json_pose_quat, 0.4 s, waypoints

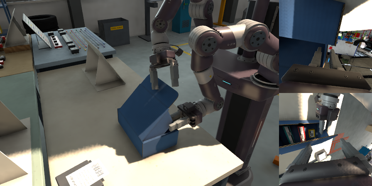R 466 43 1047, 20 51 -83, -29 84 45, 93. L 486 114 915, 99 0 -13, 0 100 0, 28. Base. Camera 834 581 1404, -37 -77 -52, -89 45 -3
{"right": {"position": [0.466, 0.043, 1.047], "rotation": [0.137, -0.118, 0.950, 0.254], "gripper": 0.093}, "left": {"position": [0.486, 0.114, 0.915], "rotation": [0.659, 0.002, 0.752, 0.001], "gripper": 0.028}, "base": [0.000, 0.000, 0.000]}

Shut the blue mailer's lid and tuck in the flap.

{"right": {"rotation": [0.136, -0.117, 0.950, 0.254], "gripper": 0.094}, "left": {"position": [0.451, 0.121, 0.938], "rotation": [0.592, 0.007, 0.806, -0.009]}}
